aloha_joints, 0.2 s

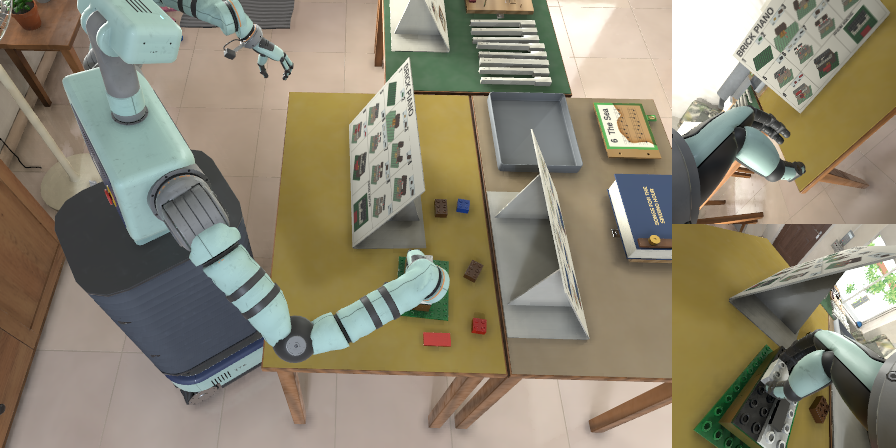R joints 13 57 9 86 115 -95 -29, 446 -452 852, 1 1 -100, 61 80 1, 27, tips 13 20 105, 17 59 106, 3 60 105. L joints 55 79 -47 128 86 -66 50, 447 201 959, 0 0 -100, -82 57 0, 39, tips 12 -13 104, 18 -65 105, 3 -65 105. Torso joints 238. Base. Camera -3 -830 2014, 27 44 -86, 85 -53 0
[0.960, 1.376, -0.829, 2.238, 1.493, -1.159, 0.869, 0.48, 0.012, -0.013, 0.104, 0.018, -0.065, 0.105, 0.003, -0.065, 0.105, 0.227, 0.993, 0.159, 1.500, 2.015, -1.656, -0.507, 0.34, 0.013, 0.020, 0.105, 0.017, 0.059, 0.106, 0.003, 0.060, 0.105, 0.238, 0.000, 0.000, 0.000]

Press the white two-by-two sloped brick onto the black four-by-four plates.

[0.960, 1.376, -0.829, 2.238, 1.494, -1.160, 0.870, 0.49, 0.013, -0.013, 0.104, 0.018, -0.065, 0.105, 0.003, -0.066, 0.105, 0.225, 0.996, 0.159, 1.502, 2.018, -1.659, -0.504, 0.35, 0.013, 0.019, 0.105, 0.017, 0.061, 0.106, 0.003, 0.061, 0.105, 0.237, 0.000, 0.000, 0.000]
